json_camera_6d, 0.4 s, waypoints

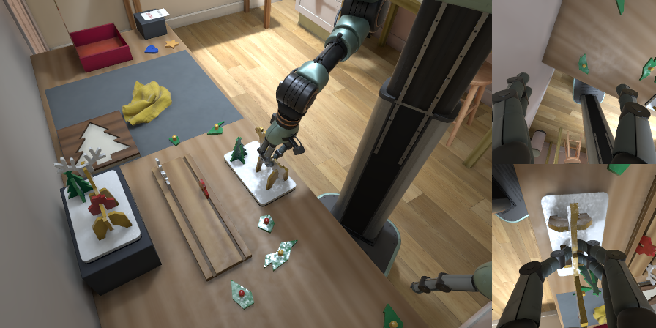R 72 -15 890, -18 60 78, -84 32 -44, 1, tips 0 -9 144, 12 8 146, -12 8 146. L 337 228 483, 0 64 77, -81 -45 37, 126, tips 0 75 145, 12 -74 147, -12 -74 147. Base. Camera 762, 0 -64 -76
{"right": {"position": [0.072, -0.015, 0.890], "rotation": [0.515, 0.731, -0.448, -0.838, 0.321, -0.441], "gripper": 0.001, "thumb": [0.000, -0.009, 0.144], "index": [0.012, 0.008, 0.146], "middle": [-0.012, 0.008, 0.146]}, "left": {"position": [0.337, 0.228, 0.483], "rotation": [-0.581, 0.623, -0.524, -0.814, -0.446, 0.373], "gripper": 0.126, "thumb": [0.000, 0.075, 0.145], "index": [0.012, -0.074, 0.147], "middle": [-0.012, -0.074, 0.147]}, "base": [0.000, 0.000, 0.000]}

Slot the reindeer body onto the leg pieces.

{"right": {"position": [0.074, -0.009, 0.895], "rotation": [0.514, 0.735, -0.442, -0.836, 0.315, -0.449], "gripper": 0.000, "thumb": [0.000, 0.014, 0.130], "index": [0.012, -0.012, 0.136], "middle": [-0.012, -0.012, 0.136]}, "left": {"position": [0.337, 0.228, 0.483], "rotation": [-0.581, 0.622, -0.525, -0.814, -0.446, 0.372], "gripper": 0.126, "thumb": [0.000, 0.075, 0.145], "index": [0.012, -0.074, 0.147], "middle": [-0.012, -0.074, 0.147]}, "base": [0.000, 0.000, 0.000]}
